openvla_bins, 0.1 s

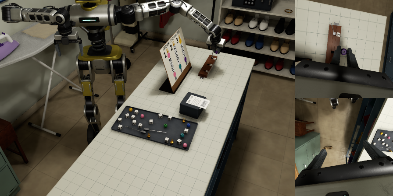R -409 -238 1523, 4 77 64, 100 -2 -4, 110. L 456 -308 1875, 27 44 86, 85 31 -42, 19. Base. Camera 1113, -4 -77 -64

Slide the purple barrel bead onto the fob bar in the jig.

128 128 128 128 128 128 255 124 113 136 129 125 124 29 128 128 128
